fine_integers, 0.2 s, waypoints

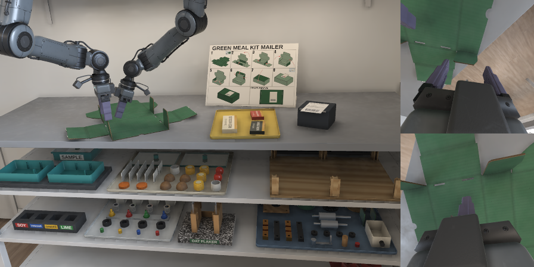R 357 57 43, 0 42 -91, 100 1 0, 0. L 209 124 103, 0 0 -100, -100 -1 0, 83. Base. Camera -1205 274 534, 87 -33 -36, -37 -93 -6
35672,5722,4281,-19715,-19916,-4376,0,20889,12439,10272,22323,-22084,-38,8276,0,0,0

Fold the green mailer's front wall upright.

35523,5628,4295,-19759,-19874,-4369,0,20842,12405,10280,22281,-22156,-31,8276,6,-4,0
